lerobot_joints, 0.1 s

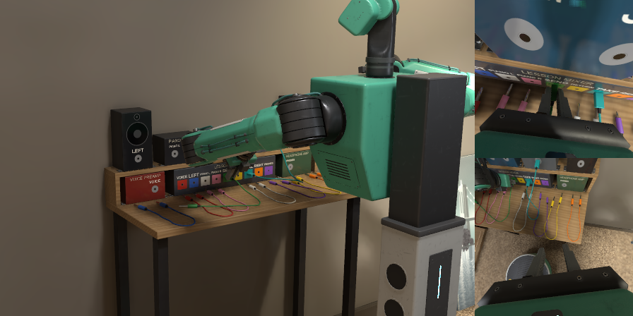R joints 86 86 -66 140 89 -80 35, 433 -332 282, 44 16 -88, 34 -94 0, 37. L joints 71 12 -86 75 36 -70 71, 763 -5 49, 62 0 -78, 0 -100 0, 12. Torso joints 664. Base. Camera -1109 1249 632, 80 -55 -22, -56 -83 1
{"right_j1.pos": 86.0, "right_j2.pos": 85.9, "right_j3.pos": -65.7, "right_j4.pos": 139.6, "right_j5.pos": 89.3, "right_j6.pos": -80.4, "right_j7.pos": 35.2, "right_grip.pos": 33, "left_j1.pos": 71.2, "left_j2.pos": 12.4, "left_j3.pos": -85.5, "left_j4.pos": 75.4, "left_j5.pos": 35.6, "left_j6.pos": -70.1, "left_j7.pos": 70.8, "left_grip.pos": 11, "t1.pos": 663.5, "forward.pos": 0.0, "left.pos": 0.0, "turn_left.pos": 0.0}

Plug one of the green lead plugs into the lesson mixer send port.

{"right_j1.pos": 86.0, "right_j2.pos": 85.8, "right_j3.pos": -65.7, "right_j4.pos": 139.6, "right_j5.pos": 89.2, "right_j6.pos": -80.4, "right_j7.pos": 35.3, "right_grip.pos": 33, "left_j1.pos": 71.3, "left_j2.pos": 12.4, "left_j3.pos": -85.5, "left_j4.pos": 75.5, "left_j5.pos": 35.8, "left_j6.pos": -70.3, "left_j7.pos": 70.8, "left_grip.pos": 31, "t1.pos": 663.6, "forward.pos": 0.0, "left.pos": 0.0, "turn_left.pos": 0.0}
